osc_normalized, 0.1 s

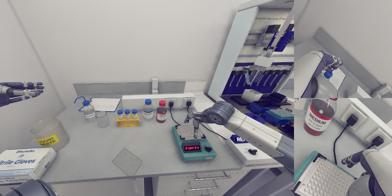R 598 -34 93, -1 3 -100, 89 46 0, 96, tips 15 -9 124, 24 102 126, 6 103 126, -10 39 64, -22 40 58. L 273 549 369, 87 -43 -24, -43 -90 7, 96, tips 15 12 123, 21 -106 124, 4 -106 125, -13 -107 122, -28 -104 102. Base. Camera 133 36 527, 79 35 -51, 40 -92 0

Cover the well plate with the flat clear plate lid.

[0.000, 0.000, 0.066, 0.000, 0.000, 0.000, -0.99, 0.000, 0.000, 0.000, 0.000, 0.000, 0.000, 0.000, 0.000, 0.000, 0.001, 0.004, 0.006, 0.000, 0.000, 0.000, 0.000, 0.000, 0.000, 0.000, 0.000, 0.000, -1.00, 0.000, 0.000, 0.000, 0.000, 0.000, 0.000, 0.000, 0.000, 0.000, 0.000, 0.000, 0.000, 0.000, 0.000, 0.000, 0.000, 0.000, 0.000]
